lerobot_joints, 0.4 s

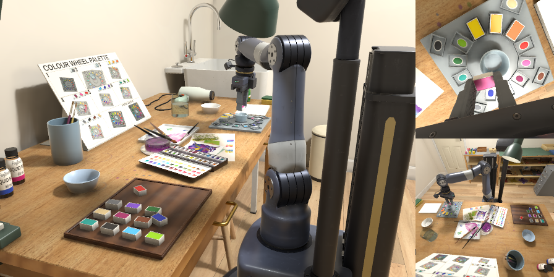R joints 56 12 74 1 87 -46, 292 -339 81, 8 -10 -99, -18 -98 8, 29. Torso joints 128. Base. Camera -57 970 402, 33 -89 -32, -94 -35 -1
{"j1.pos": 56.1, "j2.pos": 11.7, "j3.pos": 73.7, "j4.pos": 0.9, "j5.pos": 87.2, "j6.pos": -46.0, "grip.pos": 26, "t1.pos": 128.0, "forward.pos": 0.0, "left.pos": 0.0, "turn_left.pos": 0.0}

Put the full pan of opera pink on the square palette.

{"j1.pos": 63.7, "j2.pos": 19.8, "j3.pos": 67.9, "j4.pos": 0.6, "j5.pos": 83.7, "j6.pos": -39.0, "grip.pos": 18, "t1.pos": 127.9, "forward.pos": 0.0, "left.pos": 0.1, "turn_left.pos": 0.0}
